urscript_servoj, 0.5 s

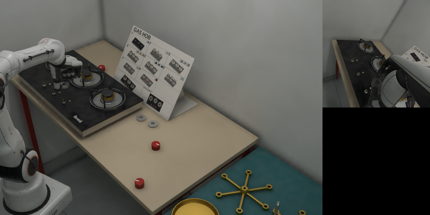R joints -16 -14 124 -1 39 -13, 512 178 147, -4 10 -99, 96 27 -1, 20, tips 24 38 155, 24 95 157, 9 63 92, -14 60 82, -31 58 74. Torso joints 367. Base. Camera -591 -940 1187, 69 39 -61, 49 -87 0
servoj([-0.2756, -0.2434, 2.1661, -0.0254, 0.6763, -0.2319])
rq_move(217)
set_thumb([0.024, 0.038, 0.155])
set_index([0.024, 0.095, 0.157])
set_middle([0.009, 0.063, 0.092])
set_ring([-0.014, 0.060, 0.082])
set_little([-0.031, 0.058, 0.074])
set_torso([0.367])
set_base([0.000, 0.000, 0.0000])

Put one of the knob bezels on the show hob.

servoj([-0.4444, -0.0728, 2.1134, -0.0669, 0.5210, -0.0293])
rq_move(246)
set_thumb([0.025, 0.042, 0.154])
set_index([0.025, 0.091, 0.156])
set_ring([-0.015, 0.061, 0.081])
set_little([-0.031, 0.059, 0.074])
set_base([0.000, 0.000, 0.0001])
